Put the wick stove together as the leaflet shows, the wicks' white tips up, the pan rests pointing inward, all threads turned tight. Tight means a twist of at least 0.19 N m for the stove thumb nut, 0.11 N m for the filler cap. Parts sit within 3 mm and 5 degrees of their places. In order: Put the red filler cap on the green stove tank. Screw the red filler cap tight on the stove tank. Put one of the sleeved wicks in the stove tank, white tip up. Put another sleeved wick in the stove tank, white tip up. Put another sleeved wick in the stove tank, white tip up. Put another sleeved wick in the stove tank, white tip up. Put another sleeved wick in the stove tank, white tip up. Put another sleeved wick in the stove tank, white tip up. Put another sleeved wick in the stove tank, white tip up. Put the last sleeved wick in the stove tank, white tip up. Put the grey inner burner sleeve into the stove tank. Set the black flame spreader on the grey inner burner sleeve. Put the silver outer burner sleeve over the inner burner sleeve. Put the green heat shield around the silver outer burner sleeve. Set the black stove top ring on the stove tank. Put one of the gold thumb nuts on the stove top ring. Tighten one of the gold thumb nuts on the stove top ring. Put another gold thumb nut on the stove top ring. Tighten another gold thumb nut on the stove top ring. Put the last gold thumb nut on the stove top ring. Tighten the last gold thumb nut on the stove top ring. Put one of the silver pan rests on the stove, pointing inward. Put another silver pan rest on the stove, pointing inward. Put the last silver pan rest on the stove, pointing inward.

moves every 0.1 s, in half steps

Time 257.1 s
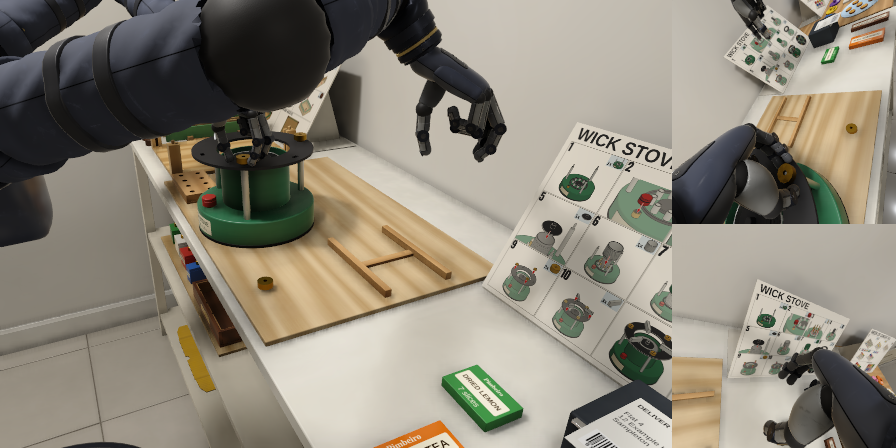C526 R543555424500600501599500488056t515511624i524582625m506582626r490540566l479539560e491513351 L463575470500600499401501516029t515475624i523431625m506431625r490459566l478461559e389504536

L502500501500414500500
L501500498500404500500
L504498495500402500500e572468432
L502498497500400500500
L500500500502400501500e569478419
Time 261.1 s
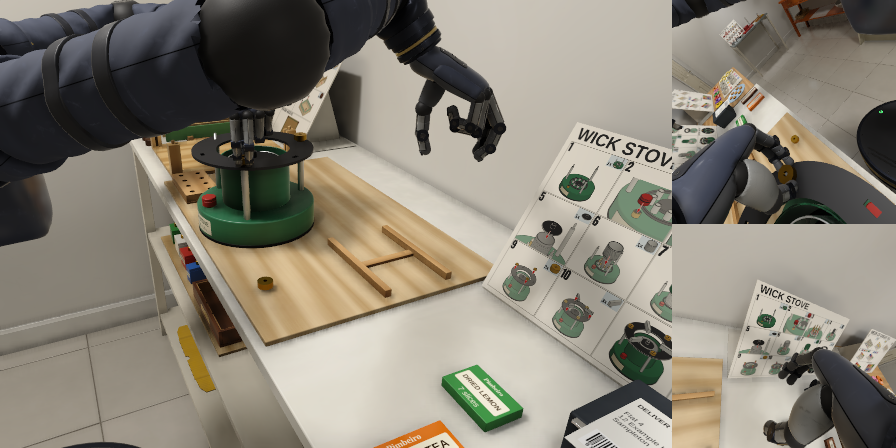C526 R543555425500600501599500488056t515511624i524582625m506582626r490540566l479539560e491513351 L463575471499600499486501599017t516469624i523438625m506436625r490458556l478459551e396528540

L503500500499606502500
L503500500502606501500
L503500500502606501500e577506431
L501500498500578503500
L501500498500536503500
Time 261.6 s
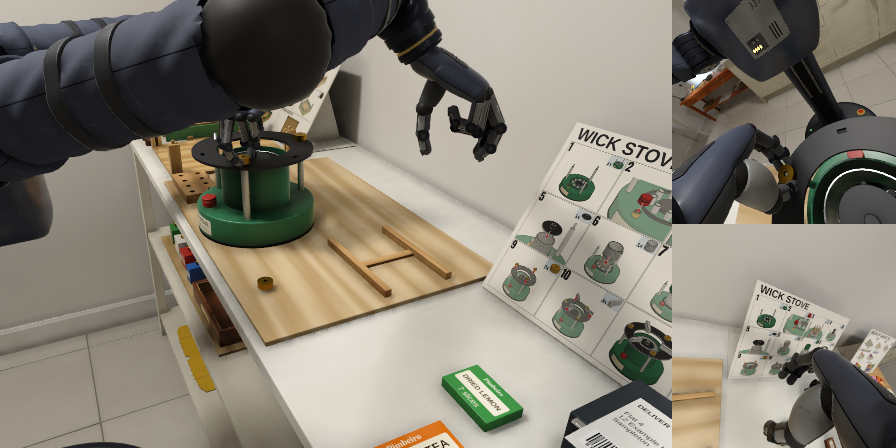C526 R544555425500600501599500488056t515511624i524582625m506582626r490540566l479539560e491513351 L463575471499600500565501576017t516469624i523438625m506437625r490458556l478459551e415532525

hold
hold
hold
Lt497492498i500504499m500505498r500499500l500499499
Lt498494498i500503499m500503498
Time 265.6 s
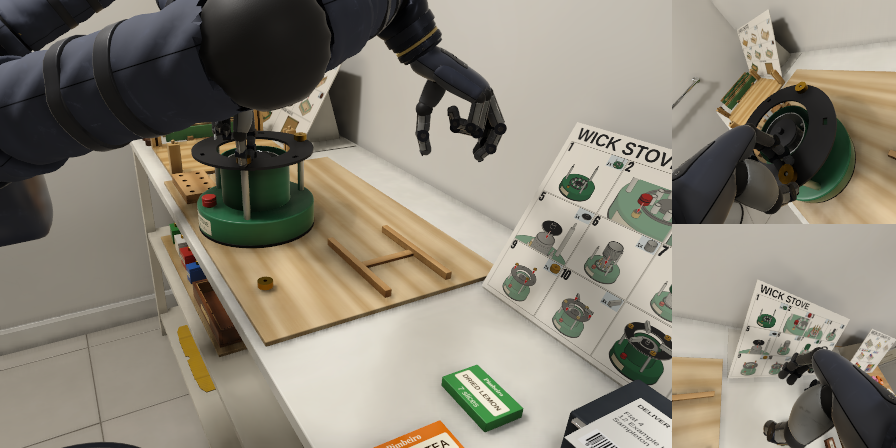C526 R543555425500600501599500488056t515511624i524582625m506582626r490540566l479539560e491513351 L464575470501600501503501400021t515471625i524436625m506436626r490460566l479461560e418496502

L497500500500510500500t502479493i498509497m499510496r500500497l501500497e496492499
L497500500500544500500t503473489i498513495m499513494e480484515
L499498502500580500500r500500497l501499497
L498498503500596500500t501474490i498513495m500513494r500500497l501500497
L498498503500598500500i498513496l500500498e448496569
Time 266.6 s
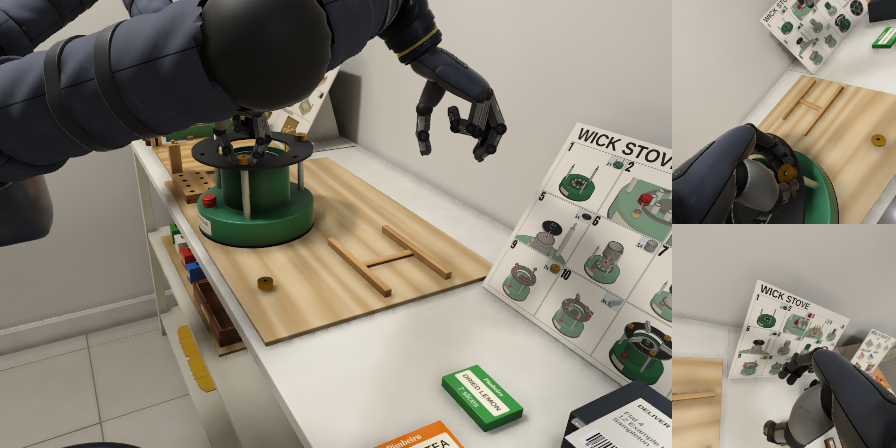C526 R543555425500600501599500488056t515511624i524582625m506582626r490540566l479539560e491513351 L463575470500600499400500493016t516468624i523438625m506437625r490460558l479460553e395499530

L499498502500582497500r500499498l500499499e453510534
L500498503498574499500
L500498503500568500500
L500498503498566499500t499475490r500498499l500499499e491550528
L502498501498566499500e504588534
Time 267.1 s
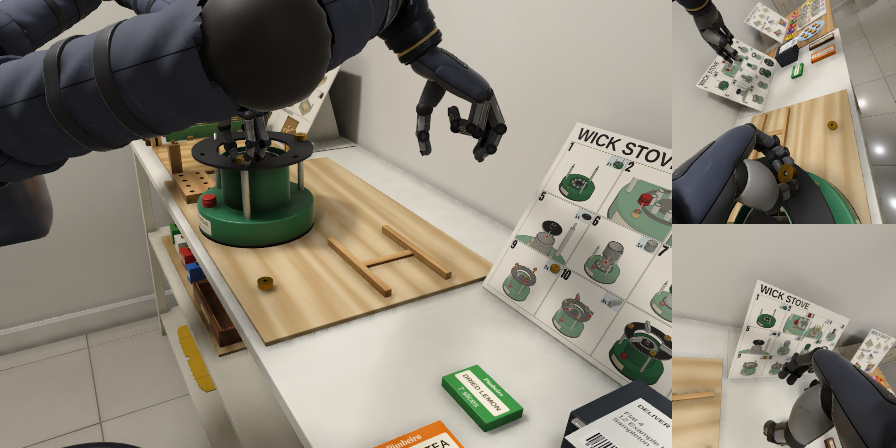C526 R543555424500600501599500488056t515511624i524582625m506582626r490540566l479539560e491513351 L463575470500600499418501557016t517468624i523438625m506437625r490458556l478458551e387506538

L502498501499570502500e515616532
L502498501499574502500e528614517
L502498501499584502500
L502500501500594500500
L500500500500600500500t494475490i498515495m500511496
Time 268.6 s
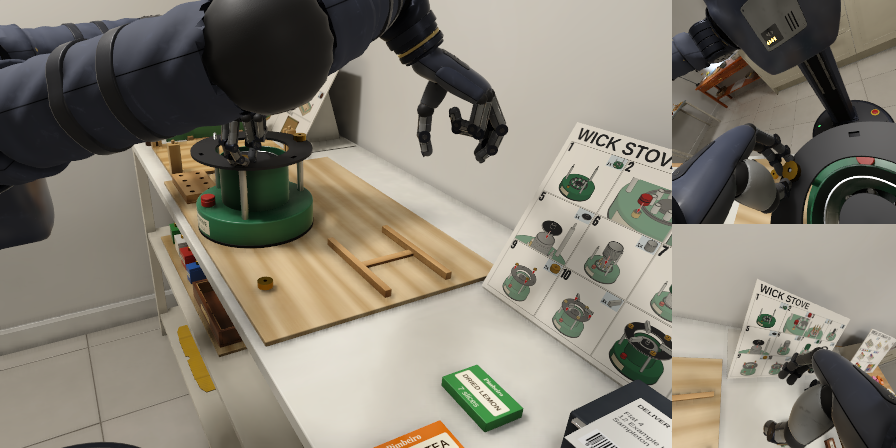C526 R544555424500600501599501488056t515511624i524582625m506582626r490540566l479539560e491513351 L464575470498600499554502584004t506459620i525436625m506444623r490457556l478458551e413534527

L493498505503508500500t503484495i496519494m500504499
Lt508493499
Lt509494499i497513496
Lt504497499i499505498m500500499
Lt499499499i500499499m500499499
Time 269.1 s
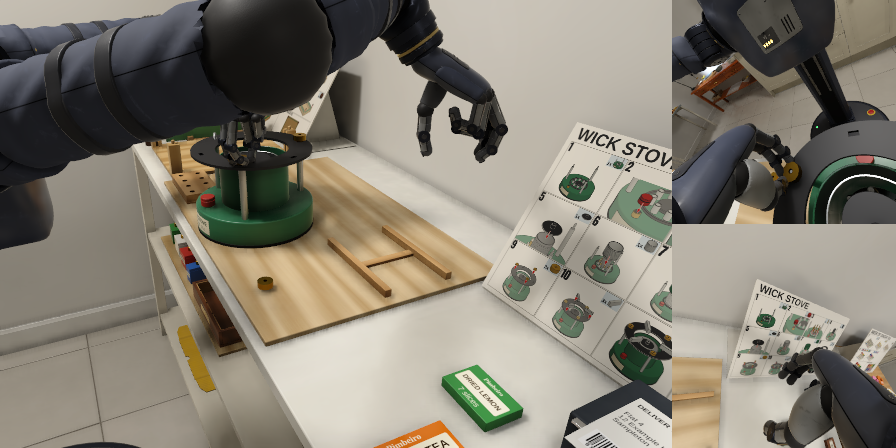C526 R544555424500600501599500488056t515511624i524582625m506582626r490540566l479539560e491513351 L464575469498600499556502583004t505459621i525436626m506444623r490457556l478458551e414534526

L495496509t499501500i500498500m500498500
L497494508t500503500i500498500m500497500
L496482505503496500500t500504500i500498500m501496500
L496468502503492500500t504512502i500492499m501488500r500502502l500501501
L501470493501474498500t507517503i499489499m501482500r500502506l501502505
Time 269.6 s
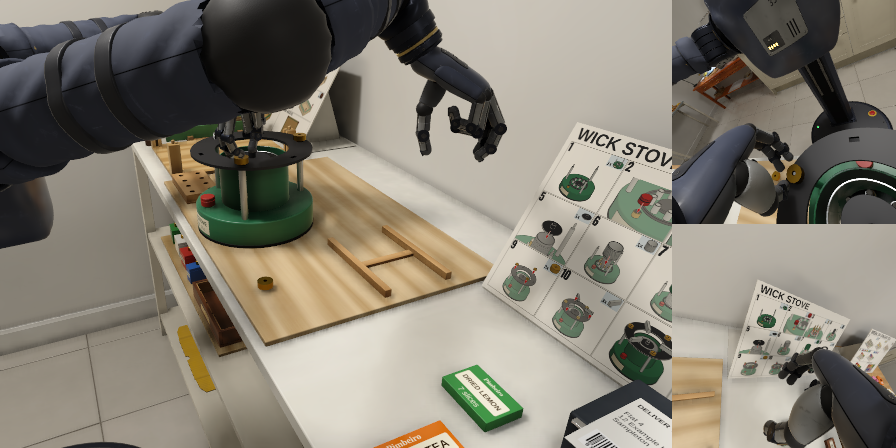C526 R543555425500600501599500488056t515511624i524582625m506582626r490540566l479539560e491513351 L464570470499600500551501586022t506468622i525428625m507434624r490459557l478459551e414532527

L506482479500450500500t508516503i499494500m500486501r500500505l500501504
L510494475500436500500t506510502m500494501r500500503l501502504
L509500472500434500500t504505501r500500502l501502503e468488528
L509502472498434499500i499501500r500500502l501501503e471480523
L509504472500434497500t501501500r500500502e470478522
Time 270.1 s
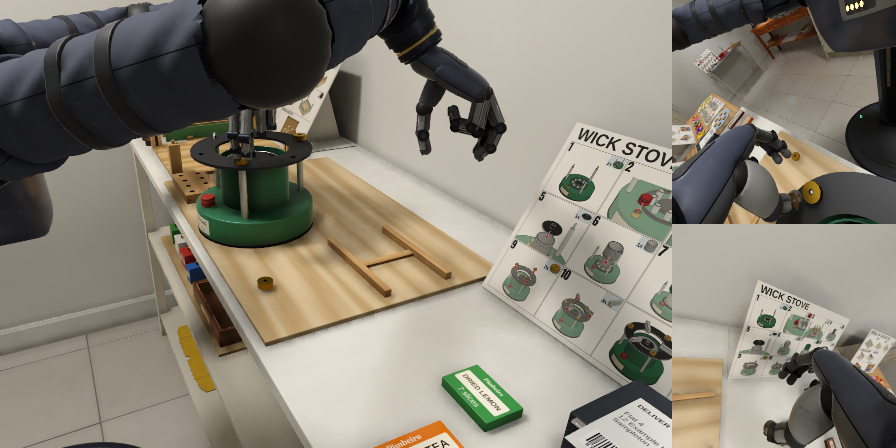C526 R543555425500600501599500488056t515511624i524582625m506582626r490540566l479539560e491512351 L466569463498600499501501600042t514481624i524424625m507424625r490459563l479462557e407529533

L509508472500434497500r500500502e475476516
L509508472498434499500r500500502l500500501e480468510
L508508471498436499500l500500501e482454504
L507510472501436498500r500501501l500500501e489444494
L508510473501434498500r500501501e498438483
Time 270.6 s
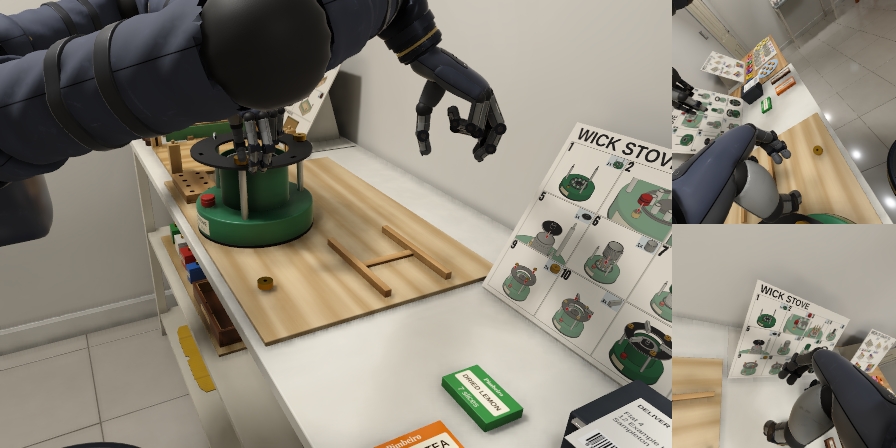C526 R543555425500600501599500488056t515511624i524582625m506582626r490540566l479539560e491513351 L469571455499600500438500578042t515481624i523424625m507424625r490459565l479461559e402518534

L509512472498434499500e506432469
L509514469498436499500e515434458
L508514471500436500500e525446451
L508516471500434500500
L509518472500434500500
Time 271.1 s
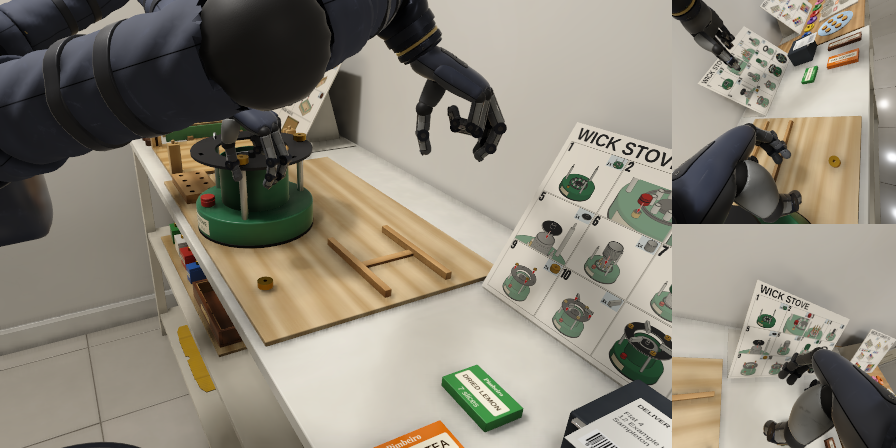C526 R543555425500600501599500488056t515511624i524582625m506582626r490540566l479539560e491513351 L471576447500600499404500528042t515481624i523424625m507424625r490460566l479461559e407503523

L509518472500434500500
L509520472501434498500
L509524472501436498500e552496421
L509528472500436500500e555522426
L509532472500436500500e560562440
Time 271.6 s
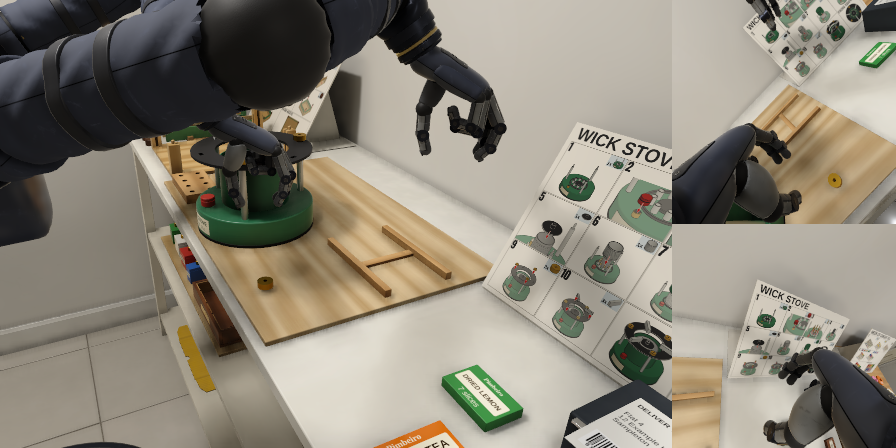C526 R543555424500600501599500488056t515511624i524582625m506582626r490540566l479539560e491513351 L474582440501600500405501468042t515481624i523424625m507424625r490460566l479461559e422504504

L509538472500436500500e560592446
L508546473500438500500e554606444
L508558473500440500500e544618443
L505560481502454501500e529606454
L501556488502474501500e514584473
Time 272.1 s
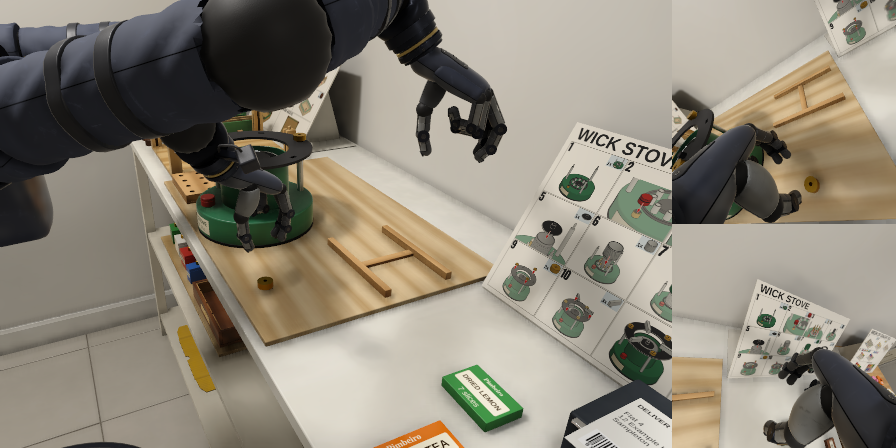C526 R544555424500600501599500488056t515511624i524582625m506582626r490540566l479539560e491513351 L477596433500600500433500426042t515481624i523424625m507424625r490460566l479461559e435532490

L500536497501490498500e506548487
Le501518496
L499502502500500500500
hold
hold
L500516500e499520502
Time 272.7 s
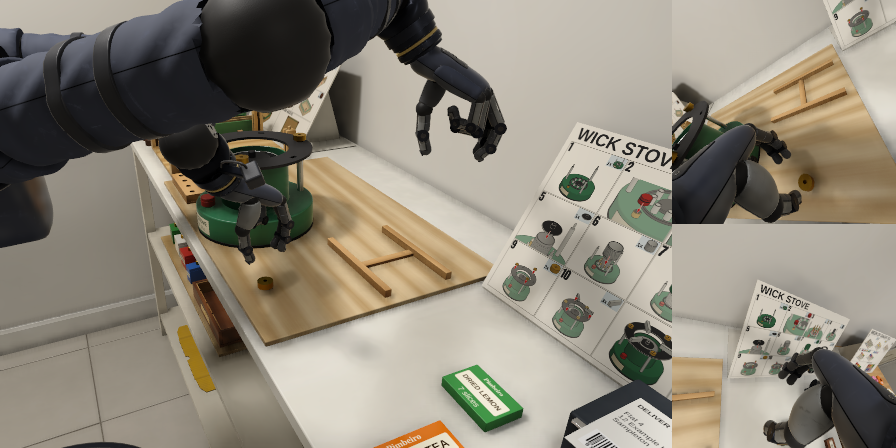C526 R543555425500600501599500488056t515511624i524582625m506582626r490540566l479539560e491513351 L476600433500600501435501424042t515481624i523424625m507424625r490460566l479461559e435538489

L500536500e498542499
L500544500499498502500e495556503
L500542500e493558502
L500528500498500499500e494540501
L499512502
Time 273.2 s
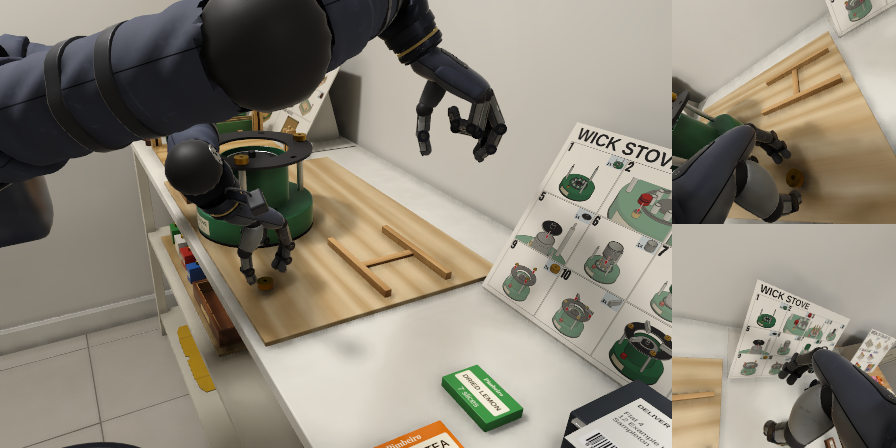C526 R544555425500600501599500488056t515511624i524582625m506582626r490540566l479539560e491513351 L477609433500600500436500423042t515481624i523424625m507424625r490460566l479461559e434551489

hold
hold
L498510499t500499500i500501500m500501500
L498520499t500495500i500505500m500504500e497524495
L498520499e494530498
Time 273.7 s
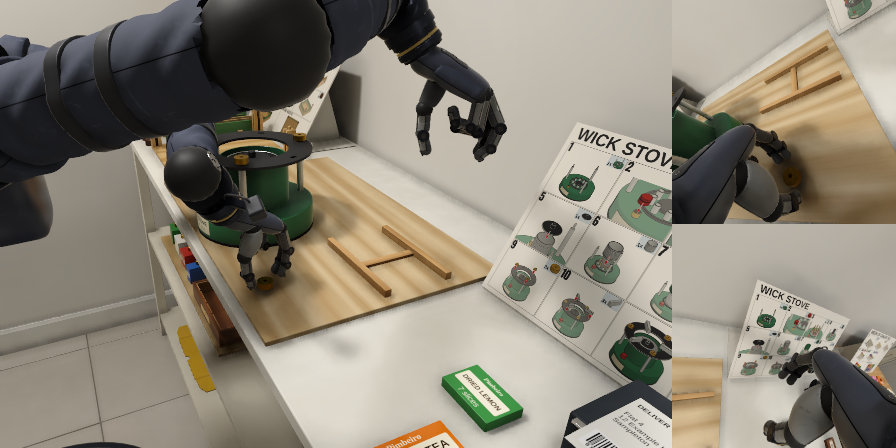C526 R543555425500600501599500488056t515511624i524582625m506582626r490540566l479539560e491513351 L476612433500600500436500424039t515480624i523426625m507425625r490460566l479461559e433554489

L500514500t500496500i500505500m500504500e494524501
Lt500497500i500505500m500504500e497512500
Lt500497500i500505500m500504500
Lt500496500i500505500m500504500
Lt500496500i500505500m500504500
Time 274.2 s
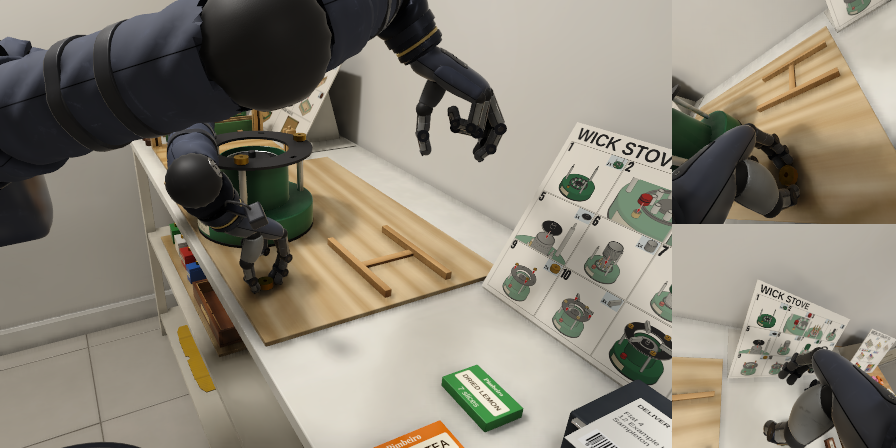C526 R543555425500600501599500488056t515511624i524582625m506582626r490540566l479539560e491513351 L476614433500600500436500424027t515475624i523434625m507431625r490460566l479461559e433557489

Lt500496500i500505500m500504500
Lt500496500i500505500m500504500
Lt500501500i500501500m500504500
Lt500498499i500502499m499500500
Lt501492498i499504499m500502499r500500499l500500499
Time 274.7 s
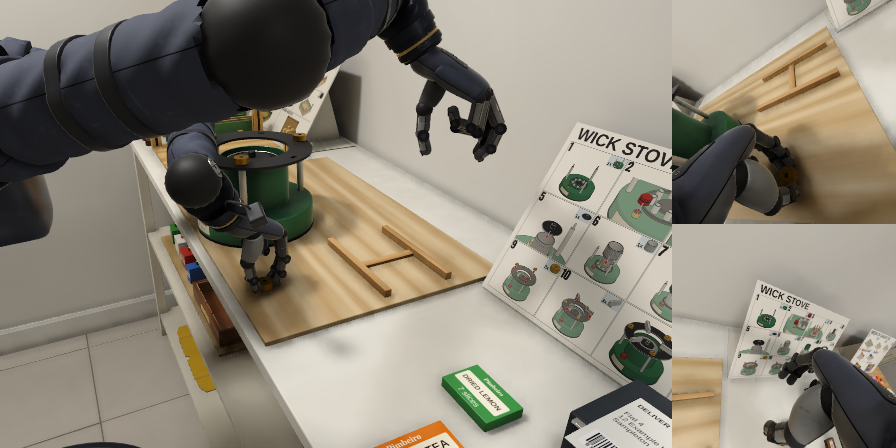C526 R543555425500600501599500488056t515511624i524582625m506582626r490540566l479539560e491513351 L476614433500600500436500424021t515473624i524438626m506436625r490460566l479461559e433557489

Lt501488497i499505498m500503498r500500497l501500497
Lt501492498i499504499m500503499
L499496502t501491498i499505499r500500497l501499497
L497474500m500504499r500500497l501500497e499502502
L495446503i499506498r500500497l500500498e501490506
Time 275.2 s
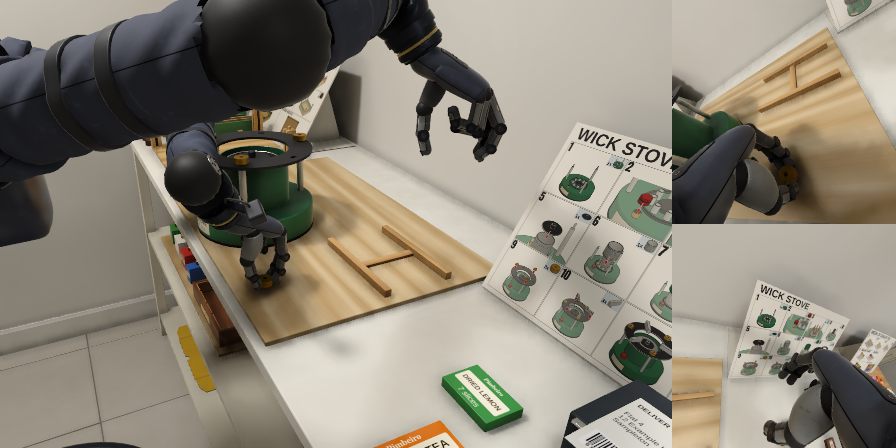C526 R543555425500600501599500488056t515511624i524582625m506582626r490540566l479539560e491513351 L476611433500600500435500424018t515470624i523439626m506436625r490460562l479461555e433557489

L489420511502498501500m500505498r500500497l500500498e504464514
L482402519502494501500r500500497l500499498e508428519
L471400531500492500500t501489497l500499498e502404532
Re500500500 L459404542500488500500t501488497i499506498r499499498e493388541
L451416556500486500500t501486496i499507498m500506498l500499499e481388546
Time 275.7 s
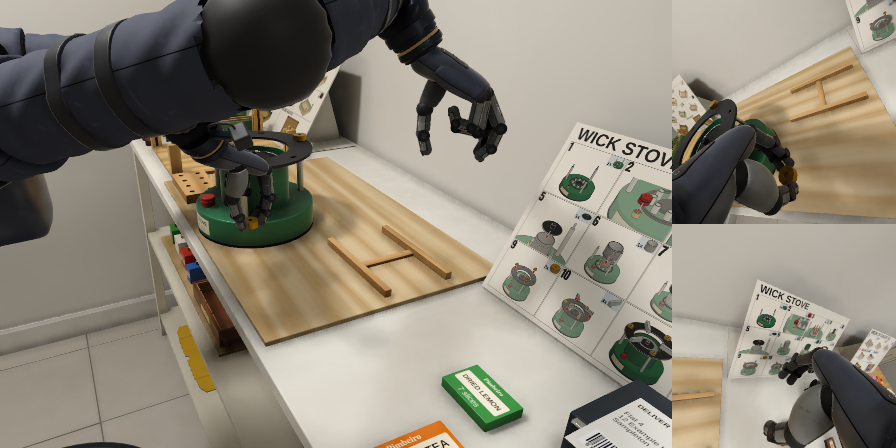C526 R544555424500600501599500488056t515511624i524582625m506582626r490540566l479539560e491513351 L470587440500600500440500420018t515471624i523439625m506436625r490460558l479460552e433537496

L447426565500484500500r500499499e467388555
L444440575500480503500r500499499l500499499e454390558
L442450584500478503500l500499499e441394558
L444460591500478503500e429400558
L447470596500478503500r500498499e417406554
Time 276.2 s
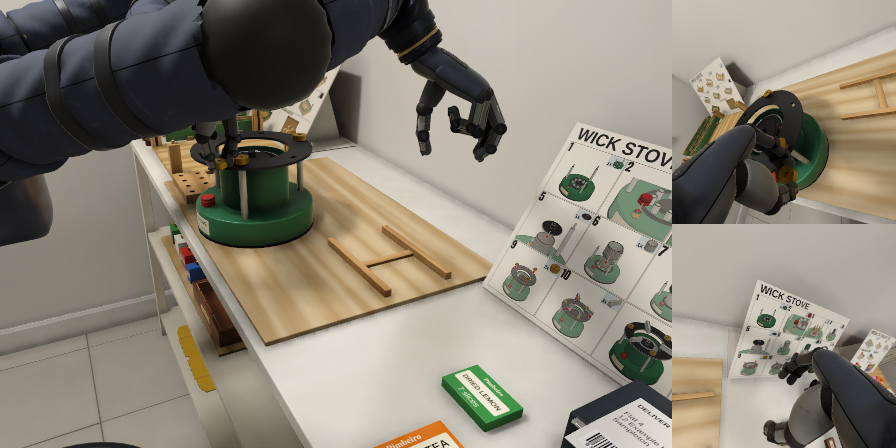C526 R543555425500600501599500488056t515511624i524582625m506582626r490540566l479539560e491513351 L455571460500600500455500411017t515470624i524439625m507436625r490459556l478458551e419508512

L452478600499476502500e409414551
L458484605500476500500e409438551
L464490607502476501500e417476560
L470496609500476503500e424504565
L480502609500478500500e426516562
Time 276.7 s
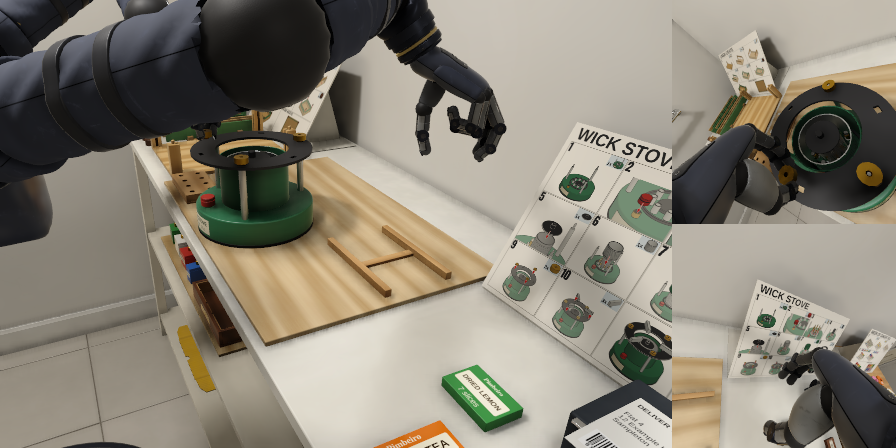C526 R543555424500600501599500488056t515511624i524582625m506582626r490540566l479539560e491513351 L444568486500600500474500403017t515470624i524439625m507436625r490457556l478458551e395496528

L484506604500478500500e434520552
L490504584502482501500
L494504559502488501500
L499504530
hold
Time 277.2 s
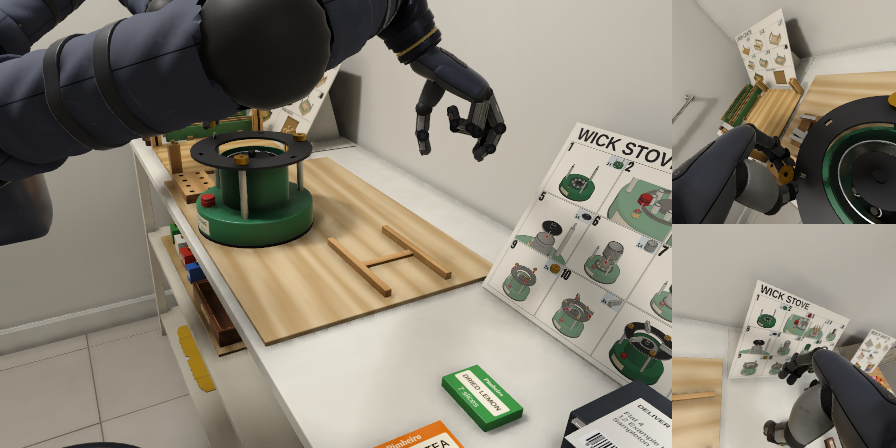C526 R543555425500600501599500488056t515511624i524582625m506582626r490540566l479539560e491513351 L441569509499600499490499401017t515470624i524439625m507436625r490457556l478458551e383500537

L500500500
hold
L500498500501500498500
L504502498
L508504496501500498500
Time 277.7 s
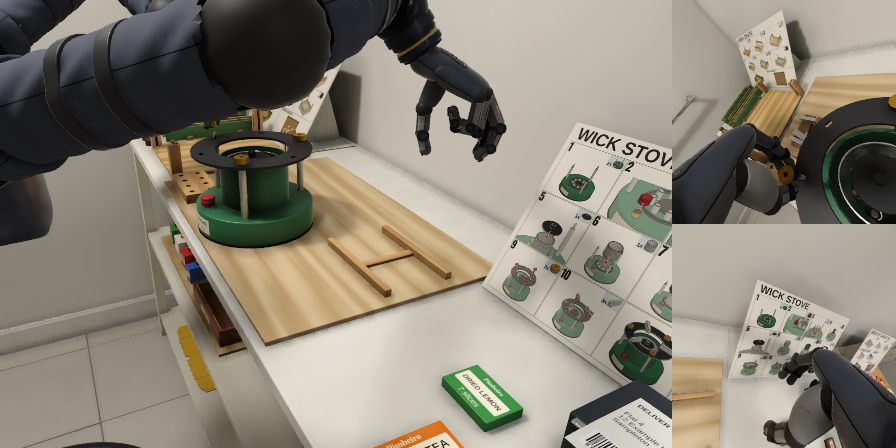C526 R543555425500600501599500488056t515511624i524582625m506582626r490540566l479539560e491513351 L441569509500600500490500401017t515470624i524439625m507436625r490457556l478458551e383500537

L508506496
L507506498501500498500
L504504498
L504502498
L503506500
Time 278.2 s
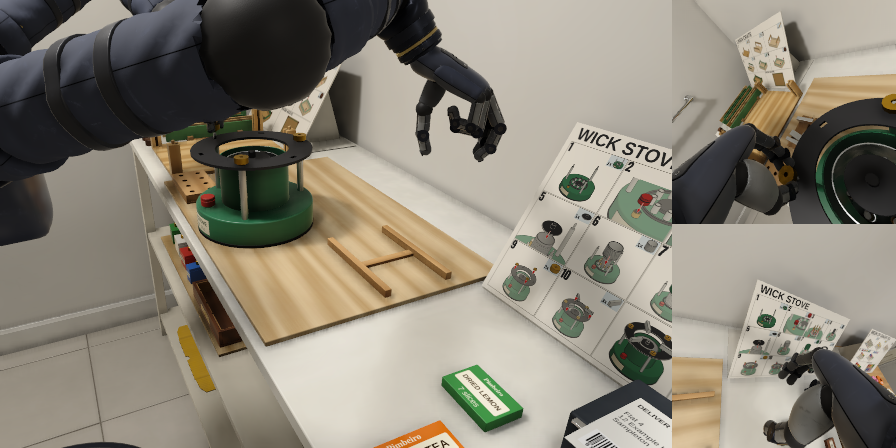C526 R543555425500600501599500488056t515511624i524582625m506582626r490540566l479539560e491513351 L443571508501600501490501401017t515470624i524439625m507436625r490457556l478458551e385501537

L501512498
L498514499
L498512499
L500506500
L500502500
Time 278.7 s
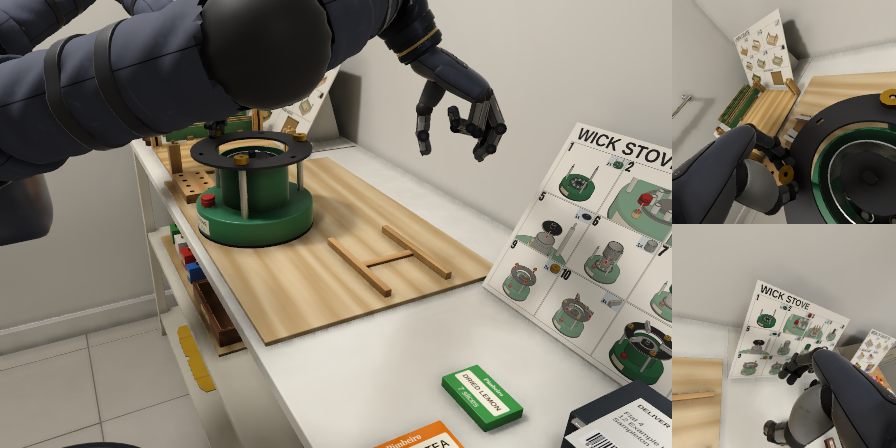C526 R543555425500600501599500488056t515511624i524582625m506582626r490540566l479539560e491513351 L443574508501600501490501401017t515470624i524439625m507436625r490457556l478458551e386502537

hold
hold
L500500500500542500500t500487497m499507497
L498500499500586500500e422512535
L497500500498602499500
L496500502498602499500e389536540
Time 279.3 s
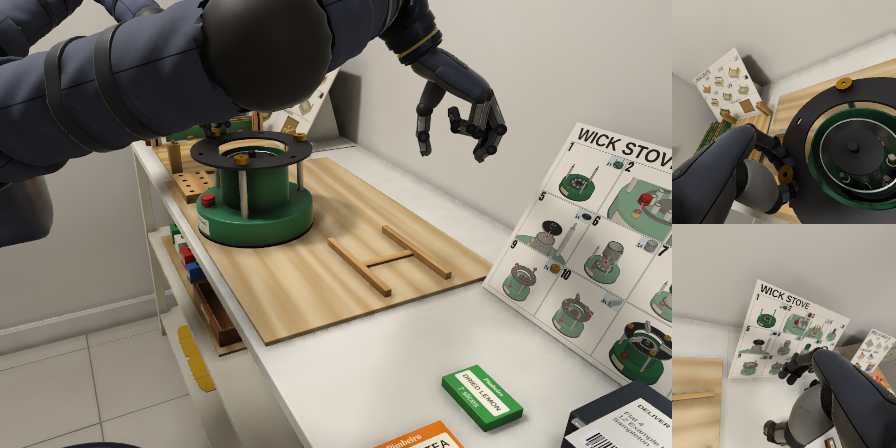C526 R543555425500600501599500488056t515511624i524582625m506582626r490540566l479539560e491513351 L443574508501600500442501418017t515470624i524440625m506437625r490457556l478458551e373506543

L497500500501600498500
L497502500501596498500
L496500502498590499500
L498500503498584499500e439532506
L499502502498578499500t498488496
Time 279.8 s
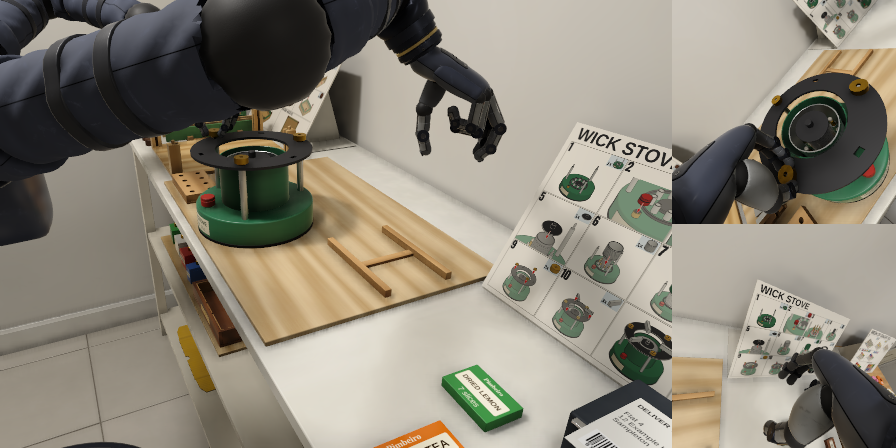C526 R543555425500600501599500488056t515511624i524582625m506582626r490540566l479539560e491513351 L443574507501600499400501493017t516469624i524439626m506436625r490457556l478458551e350516548

L499500502498576499500
L500500503498576499500
L499500504500578500500e513544510
L499500504499580502500e531558512
L499502504499586502500
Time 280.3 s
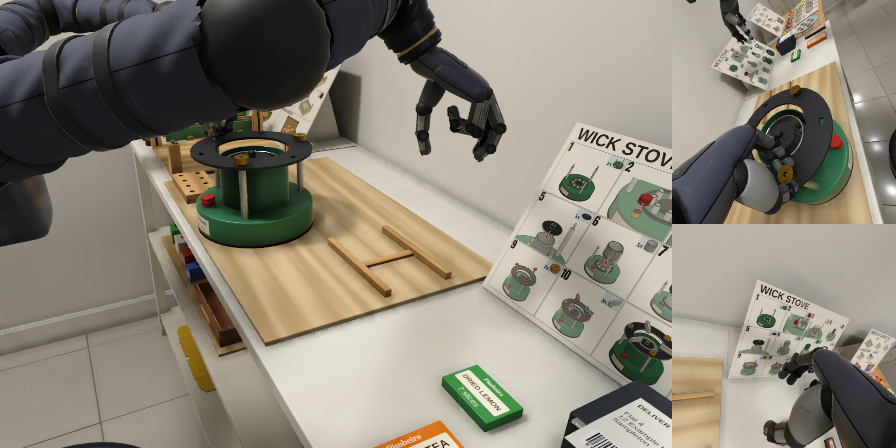C526 R543555424500600501599500488056t515511624i524582625m506582626r490540566l479539560e491513351 L443574508500600499422501562017t515469624i524439626m506436625r490457556l478458551e350526550

L500502503499594502500
L500500503499600502500
L500500503499602502500
L502502501499602502500e595506486
L502502501500604503500e600492477
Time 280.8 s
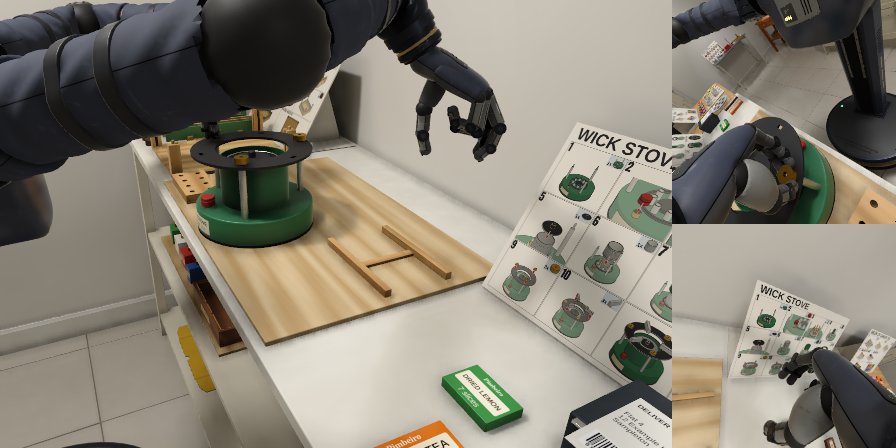C526 R543555425500600501599500488056t515511624i524582625m506582626r490540566l479539560e491512351 L442574508500600499503501600017t515469624i524439625m506436625r490457556l478458551e371530550

L502500501500592503500
L502500501500552503500e545492485
hold
L500500500
hold
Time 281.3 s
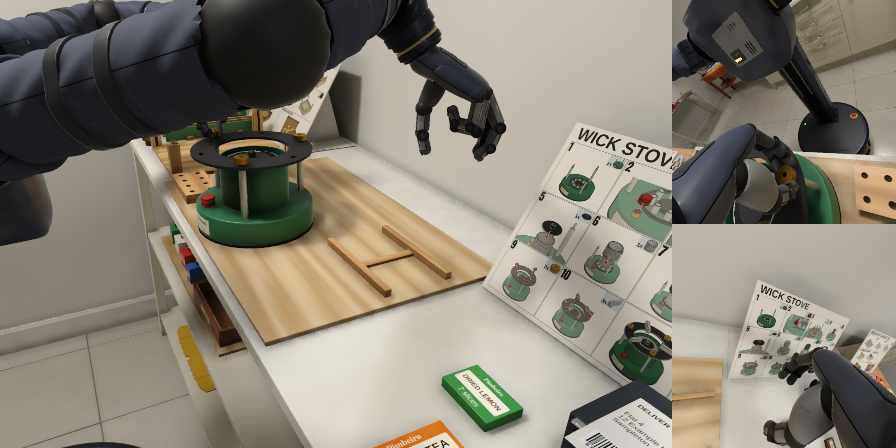C526 R543554425500600501599500488056t515511624i524582625m506582626r490540566l479539560e491513351 L443574508499600500544501590017t515469624i524439625m506436625r490457556l478458551e382528546

Lt499493498i499505498m500505498
Lt500498500i500501500m500501500
L500500500500484500500t500501500i500499500m500499500
L500500500500446500500t500502500i500497500m500498500
L498502499500412500500t500503500i500496500m500497500e423498521
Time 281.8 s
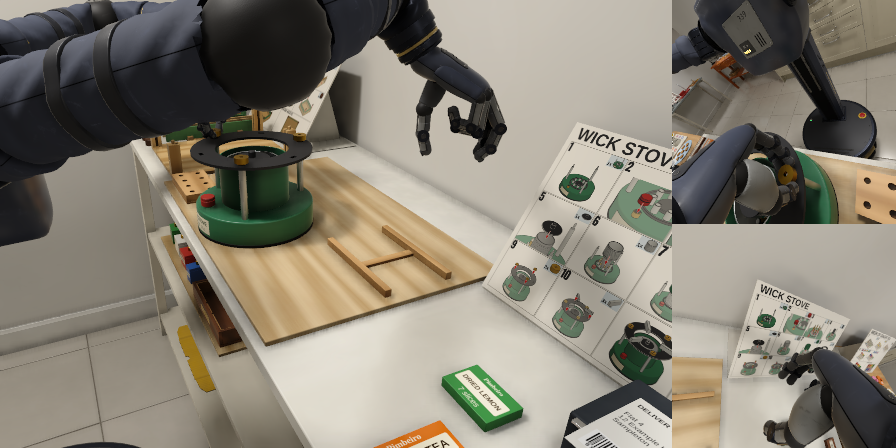C526 R544555424500600501599500488056t515511624i524582625m506582626r490540566l479539560e491513351 L443574508498600500527501596021t515472624i524437626m506434625r490457556l478458551e378529548

L496500499498398499500t500503500m500497500
L497498498498396499500i500498500m500498500
L498498499500396500500i500496500r500501502l500501501e407490508
L500498497498398499500r500502506l501502505
L498496496500408497500t500501500i500498500r500501504l500501504e434480497
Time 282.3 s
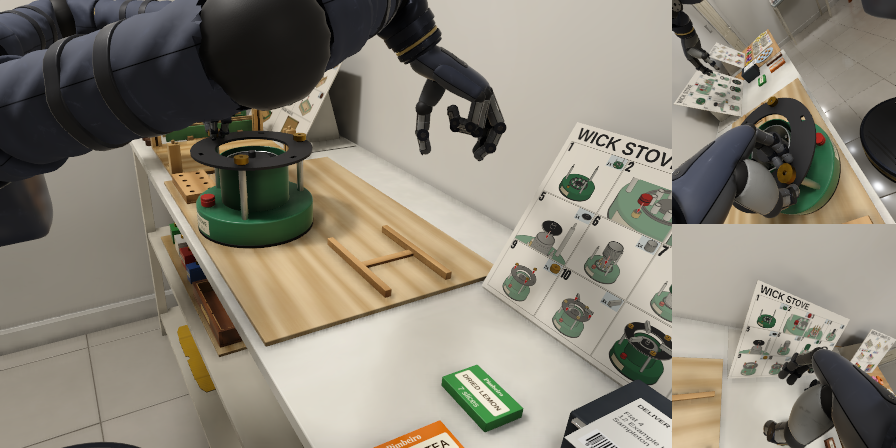C526 R543554425500600501599500488056t515511624i524582625m506582626r490540566l479539560e491513351 L442574508499600499435501576028t515474624i524432626m506432625r490458558l478459553e354527551

L498498496498416499500r500503504l500501503
L500498497498420499500r500502504l501502503
L501500498500422500500e485478496
L501500498500424500500l501501502
L501498498500422500500r500499502l500500501e519468495
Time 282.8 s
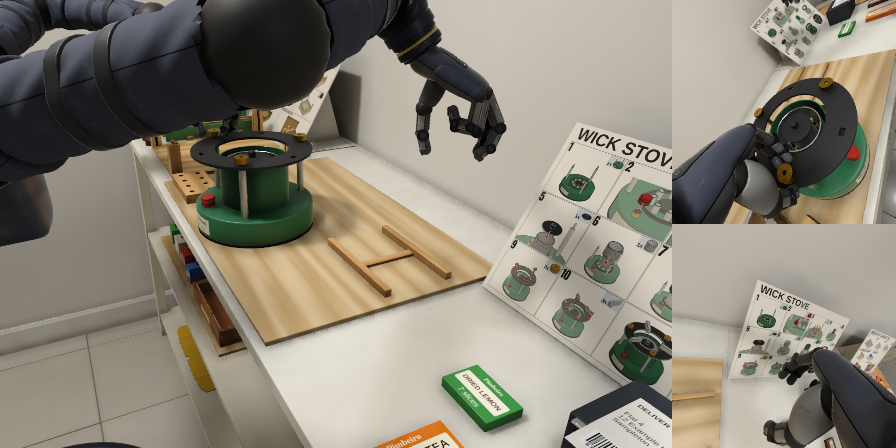C526 R543554425500600501599500488056t515511624i524582625m506582626r490540566l479539560e491513351 L442574508501600498402501518029t515475624i524431626m506431625r490461564l479462557e347521549

L501498498500420500500
L501498498500416500500l500499501
L501500498500406500500e586454484
L503500500502398501500l500499501
L503500500502396501500l500500501
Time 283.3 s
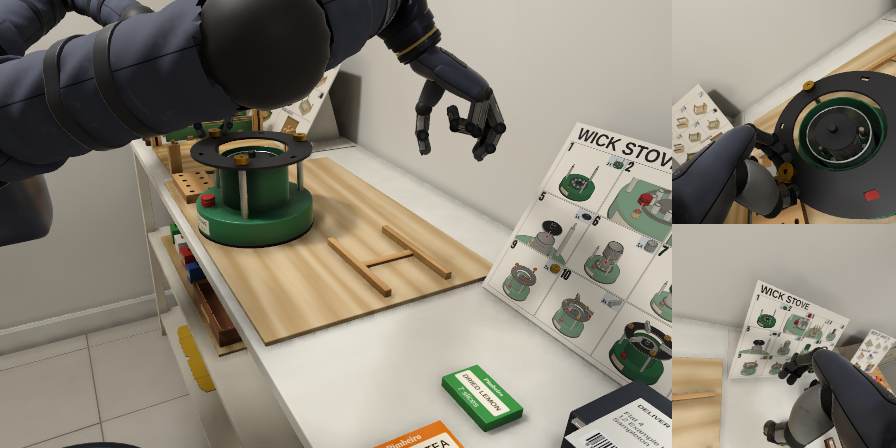C526 R543555425500600501599500488056t515511624i524582625m506582626r490540566l479539560e491513351 L442574507502600499426501433029t515475624i524431626m506431625r490460566l479461559e365511546

L503500500502394501500e617464457
L503500500500394503500
L500500500500396503500e591458442
L500502500500396503500e573436430
L500498500500394503500e560440430
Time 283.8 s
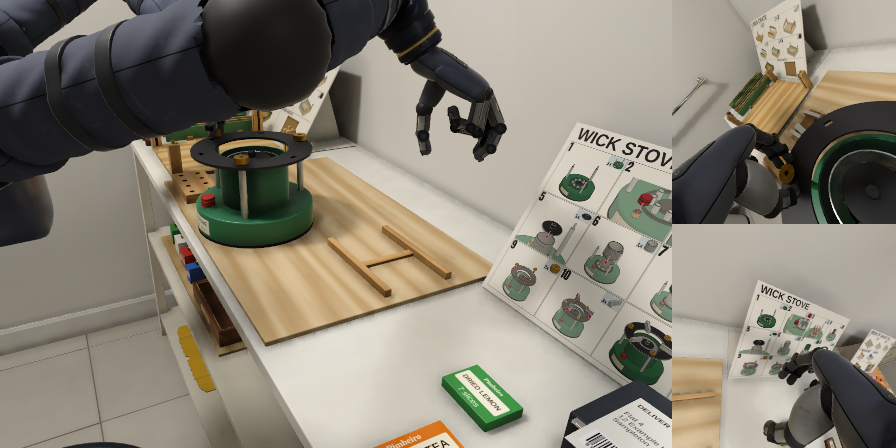C526 R543555425500600501599500488056t515511624i524582625m506582626r490540566l479539560e491513351 L443574508502600501515501401029t515475624i524431626m506431625r490460566l479461560e391499532

L500498500499396502500e548456439
L499498502500412500500e532476459
L499500502500452500500
hold
hold
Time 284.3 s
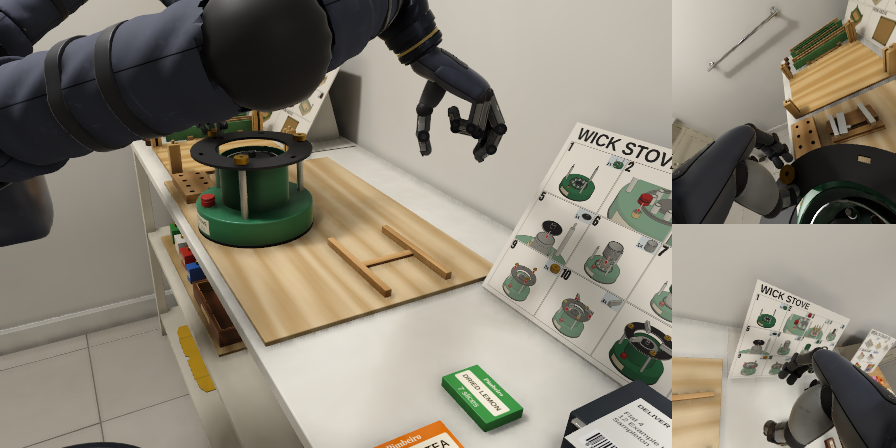C526 R543555425500600501599500488056t515511624i524582625m506582626r490540566l479539560e491513351 L443574508500600502569501428029t515475624i524431626m506431625r490460566l479461560e398493524

hold
L501500498500502500500t500496500i500506499m500504500
L500500500500504500500
L500500500t500496500i500505500m500504500
L500500500500502500500t500499500i500504500m500504500
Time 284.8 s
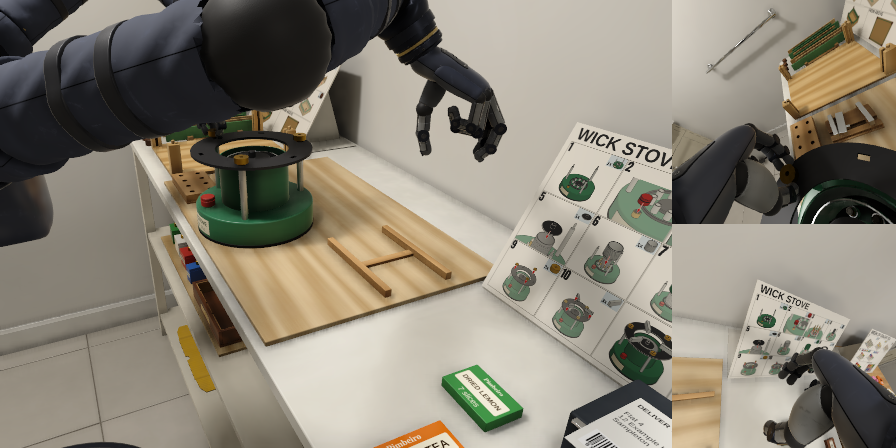C526 R543555425500600501599500488056t515511624i524582625m506582626r490540566l479539560e491513351 L443574508500600502568501427021t515472624i524436625m506435625r490460566l479461560e398493524

L500500500500504500500t501500500i500499500m500502500
L500500500500512500500t501495499i499502499m500501499l500500499
L500500500500546500500t501489497i499504498m500503498r500500497l500500498
L499500502500582500500t501488497i499506498l501500497
L497498500500600500500t500492498i499505499r500500497e450488525
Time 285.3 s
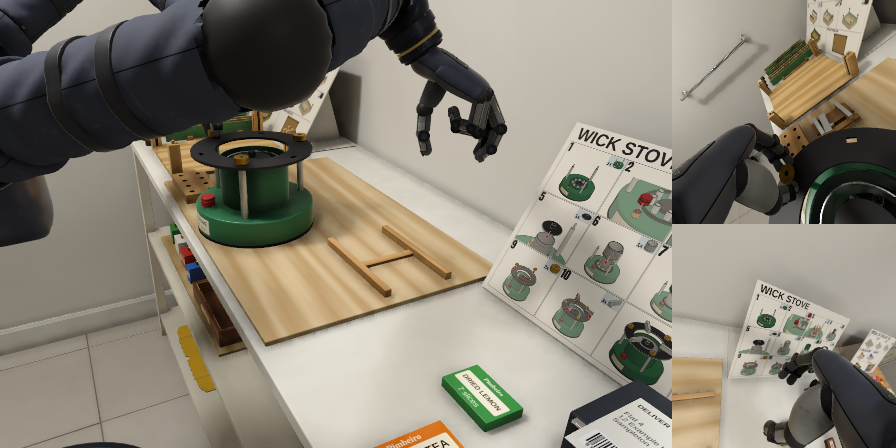C526 R544555424500600501599500488056t515511624i524582625m506582626r490540566l479539560e491513351 L443574508501600502539501408018t515470624i524436625m506437624r490460563l479461558e394492526

L497498500500604500500t500491498i499505499r500500497l501499497
L499500502500604500500t500490497i499506498m500503499e424502542
L500500500500602500500t500488497i499507498m500504499r500500497l500500498
L498498499500602500500r499500497l500500498e400528553
L497498500498604499500i499508498m500505498l500500498
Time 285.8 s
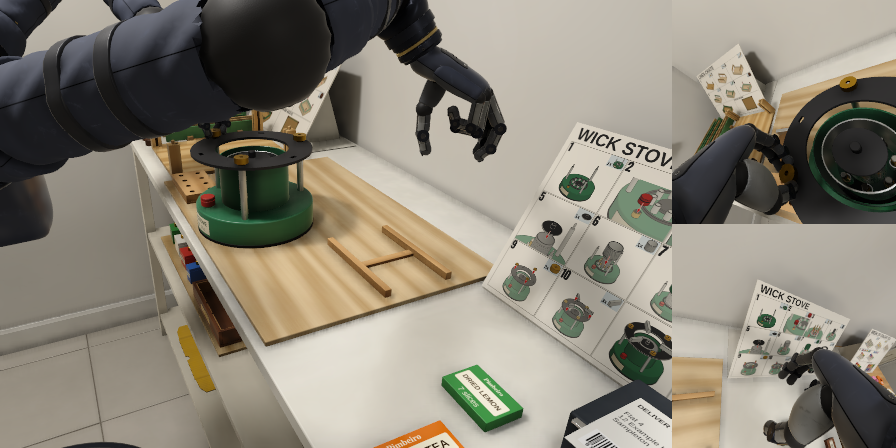C526 R543555425500600501599500488056t515511624i524582625m506582626r490540566l479539560e491513351 L443574508501600500445501417018t515469624i524436625m506437625r490460559l479460554e373495537

L499500502498602499500r500499498l500499498e390550546
L499500502500598500500
L498500499501590498500
L498500499498580499500r499499499l500499499
L499500502497574500500
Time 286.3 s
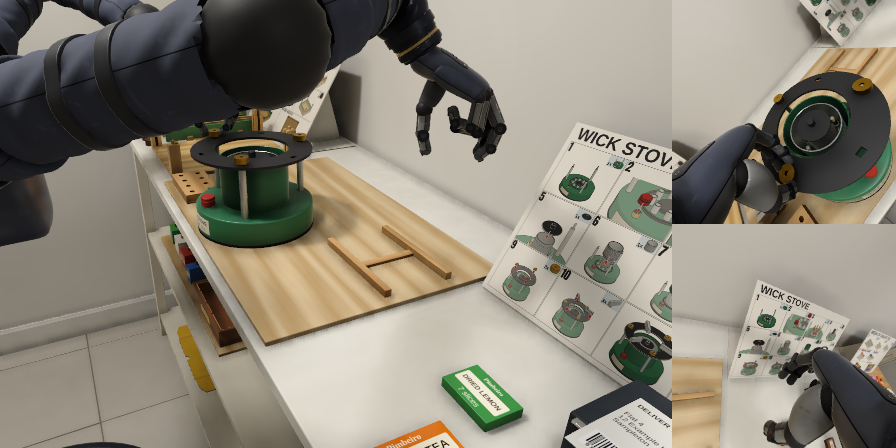C526 R543555425500600501599500488056t515511624i524582625m506582626r490540566l479539560e491513351 L443574508501600499400501490018t515469624i524436625m506437624r490459557l479459552e349508546

L500500500500570500500t501490497i499507498m500505499r500499499l500499499e480542512
L500498500500568500500t501488497i499508498r500499499e492556517
L500500500500572500500t500490497i499507498m500504499e504562518
L500500500500578500500t500493498i499506499m500503499r500499499e523564516
L500500500500584500500t500491497i499506498
